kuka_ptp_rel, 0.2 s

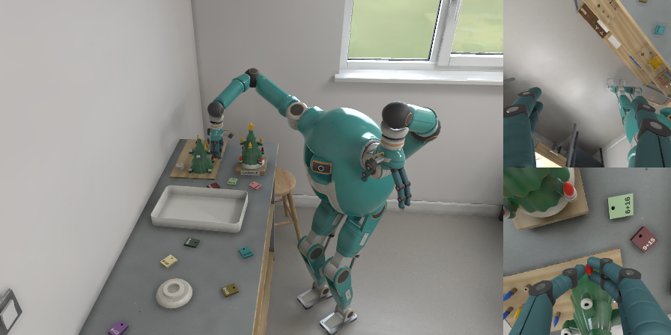R joints 84 111 -67 117 105 -77 -11, 391 -429 93, 2 2 -100, 78 62 3, 2, tips 0 -10 145, 12 8 147, -12 9 146. L joints 18 143 4 57 -43 115 -103, 358 513 434, 0 0 -100, 0 -100 0, 126, tips 0 75 145, 12 -74 147, -12 -74 147. Torso joints 428. Base. Camera 1214 1164 1180, -45 -71 -55, -84 55 -3

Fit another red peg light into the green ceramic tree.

R: PTP_REL {A1 0.39, A2 -4.85, A3 0.94, A4 -4.10, A5 -1.59, A6 -1.93, A7 8.26}
R: GRIP(0.0)
L: PTP_REL {A1 -0.07, A2 0.01, A3 0.02, A4 -0.05, A5 0.02, A6 -0.01, A7 -0.02}
